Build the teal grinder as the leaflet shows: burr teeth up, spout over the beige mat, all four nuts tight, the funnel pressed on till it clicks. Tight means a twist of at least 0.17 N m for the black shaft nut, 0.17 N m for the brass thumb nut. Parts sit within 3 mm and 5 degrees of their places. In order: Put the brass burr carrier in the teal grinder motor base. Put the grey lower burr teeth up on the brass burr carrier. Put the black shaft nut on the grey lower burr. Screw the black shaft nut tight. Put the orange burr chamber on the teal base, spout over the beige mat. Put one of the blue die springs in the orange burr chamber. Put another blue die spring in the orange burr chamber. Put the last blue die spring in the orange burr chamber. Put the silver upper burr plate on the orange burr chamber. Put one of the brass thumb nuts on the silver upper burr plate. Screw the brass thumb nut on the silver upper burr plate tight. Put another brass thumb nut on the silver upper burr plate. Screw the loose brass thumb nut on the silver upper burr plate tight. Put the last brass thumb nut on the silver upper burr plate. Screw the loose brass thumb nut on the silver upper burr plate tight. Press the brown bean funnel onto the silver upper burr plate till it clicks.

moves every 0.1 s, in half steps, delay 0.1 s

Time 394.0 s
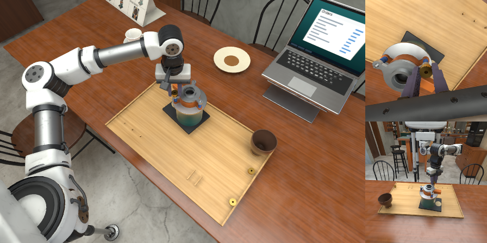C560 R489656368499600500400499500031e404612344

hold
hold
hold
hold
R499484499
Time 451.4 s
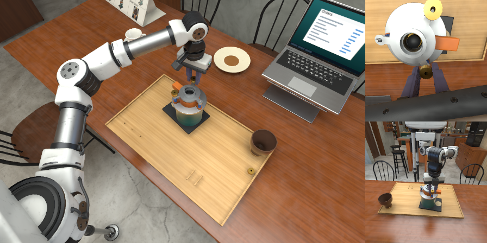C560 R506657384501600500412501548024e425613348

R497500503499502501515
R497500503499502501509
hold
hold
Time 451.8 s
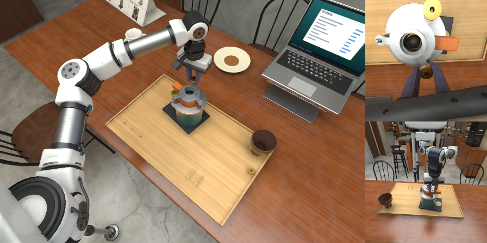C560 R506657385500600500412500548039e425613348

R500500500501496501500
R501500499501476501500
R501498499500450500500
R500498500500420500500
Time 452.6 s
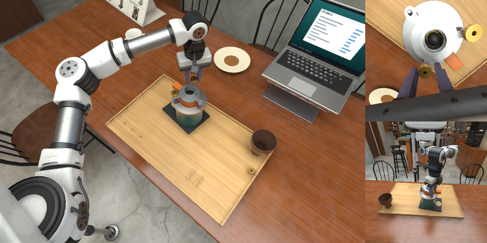C560 R506657385500600500410500457033e425611348

R500500500500386500500
R500500500500386500500
R500500500500388500484e499494499
R500500500500406500500
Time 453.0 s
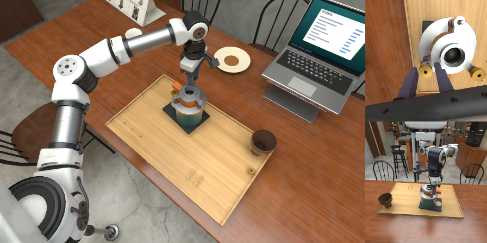C560 R506657385500600500470500405033e425609347

R500500500500428500500
R500500500500460500500
hold
R500500500500498500500
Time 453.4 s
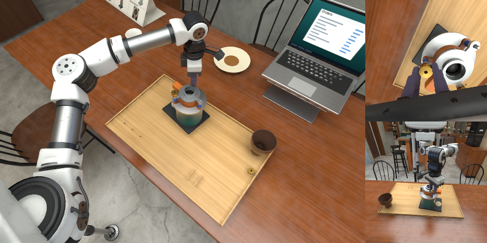C560 R506657385500600500503500400023e425608347

R500500500500500500493
R500500500500500500504
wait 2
R500500500500526500500
R500500500500556500500
R500500500500496500500
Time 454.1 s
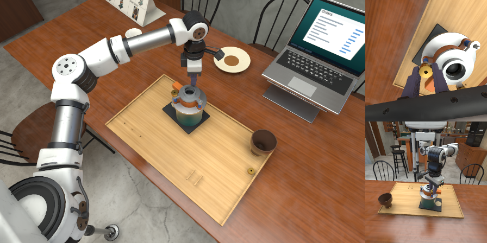C560 R506657385500600500492500400024e425609347

hold
hold
hold
hold
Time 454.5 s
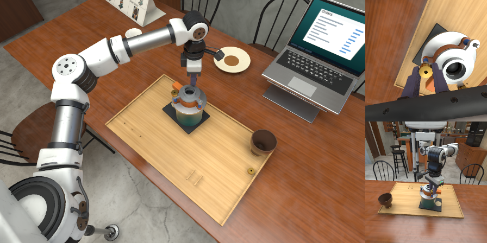C560 R506657385500600500499500400023e425608347

R500500500500514500500
R500500500500528500500
R500500500499536499500
R500500500499538499500
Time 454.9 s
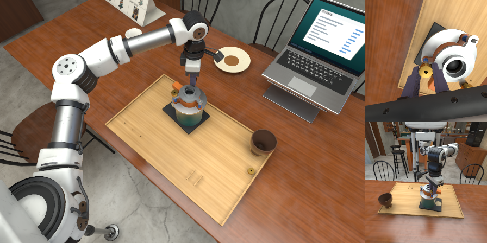C560 R506657385500600500484500401024e425609347

R500500500500538500500
R501500499500534500500
R501500499500522500500
hold
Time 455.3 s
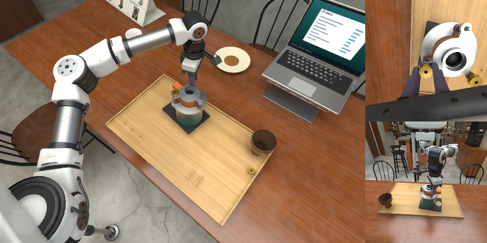C560 R506657385500600500463500407023e425609348

hold
R500500500500508500500
R500500500500518500500
R500500500500522500500
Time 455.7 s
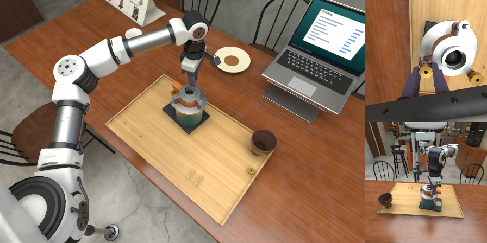C560 R506657385500600500457500410023e425609348

R499500499500520500500
R499500499500512500500
hold
hold
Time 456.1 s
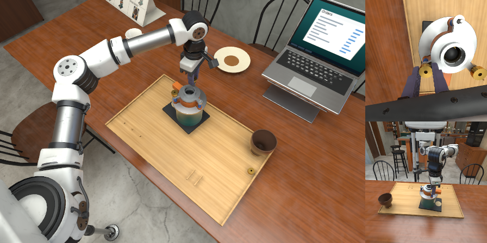C560 R506657385500600500449500414023e425610348

R501500499499512501500
R500500497499520501500
R500500497500524500500
R499500499500522500500
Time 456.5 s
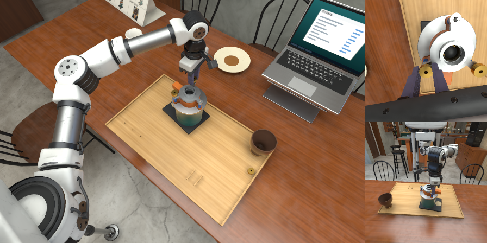C560 R506657385500600500441500420023e425610348

R499500499500514500500
hold
hold
R500500497500512500500
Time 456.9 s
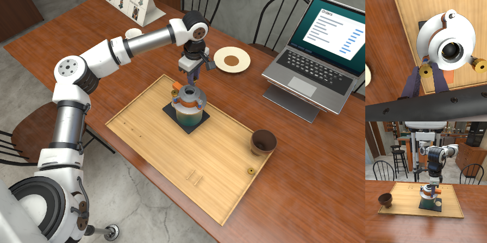C560 R506657385500600500436500423023e425610348

R500500497500520500500
R499500499499524501500
R499500499499522501500
R499500499500514500500
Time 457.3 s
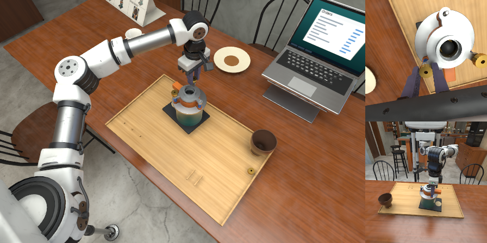C560 R506657385500600500426500433024e425610348

R499500499500506500500
hold
hold
R499500499500526500500
R499500499500556500500
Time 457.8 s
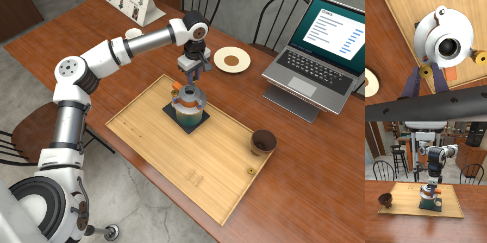C560 R506657385500600500424500435024e425610348

R499500499500586500500
R499500499500604500500
R499500499500614500500
R497500500500614500500
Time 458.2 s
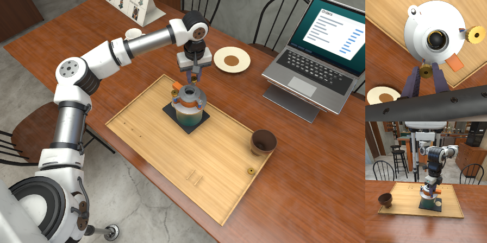C560 R506657385501600500400501492025e425612348

R497500500500588500500
R497500500501558501500
R500500500500500500500
hold
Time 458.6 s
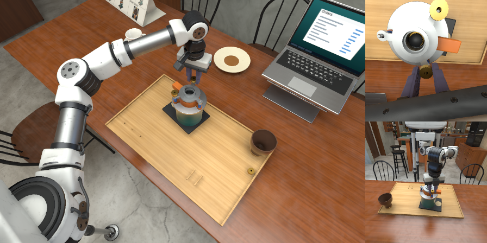C560 R506657384500600500411500545024e425613348

hold
hold
hold
R499500501500502500500
R499500501500514500500
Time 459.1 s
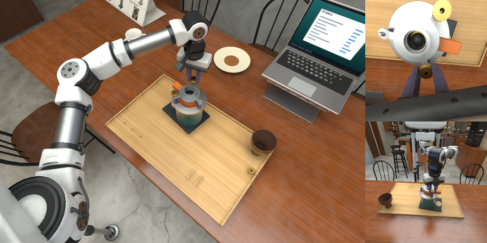C560 R506657385501600500407501536023e425613348

R497500503501528501500
R496500501501536501500
R497500500500538500500
R497500500500538500500
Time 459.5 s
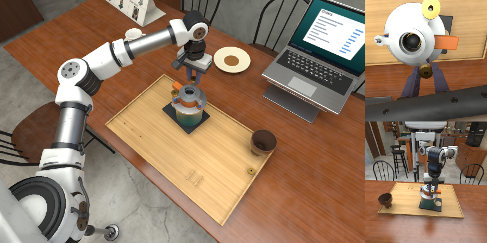C560 R506657385500600500417500555024e425613348

R497500500500534500500
R496500501500522500500
R497500503
hold
